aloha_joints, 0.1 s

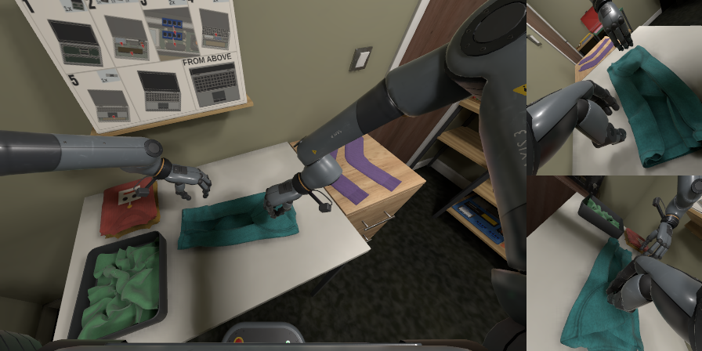R joints 116 35 -141 100 -143 -26 -122, 455 -41 83, 1 6 -100, -2 100 6, 0, tips 16 41 123, 24 52 125, 6 51 125, -13 51 121. L joints 87 78 -111 106 137 -29 -63, 523 229 90, 1 -1 -100, -31 95 -2, 38, tips 17 -20 123, 26 -73 125, 6 -74 125, -15 -74 121. Torso joints 737. Base. Head 0 49. Camera 128 0 640, 66 0 -75, 0 -100 0
[1.526, 1.361, -1.934, 1.856, 2.388, -0.498, -1.098, 0.39, 0.017, -0.020, 0.123, 0.026, -0.073, 0.125, 0.006, -0.074, 0.125, -0.015, -0.074, 0.121, 2.027, 0.619, -2.461, 1.741, -2.493, -0.447, -2.131, 0.00, 0.016, 0.041, 0.123, 0.024, 0.052, 0.125, 0.006, 0.051, 0.125, -0.013, 0.051, 0.121, 0.737, 0.000, 0.000, 0.000, 0.000, 0.849]

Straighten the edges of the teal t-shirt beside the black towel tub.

[1.518, 1.393, -1.943, 1.859, 2.420, -0.508, -1.153, 0.39, 0.017, -0.019, 0.123, 0.026, -0.073, 0.125, 0.006, -0.074, 0.125, -0.015, -0.073, 0.121, 2.005, 0.602, -2.478, 1.691, -2.528, -0.495, -2.132, 0.00, 0.016, 0.043, 0.122, 0.024, 0.050, 0.125, 0.006, 0.050, 0.125, -0.013, 0.051, 0.121, 0.737, 0.000, 0.000, 0.000, 0.001, 0.849]
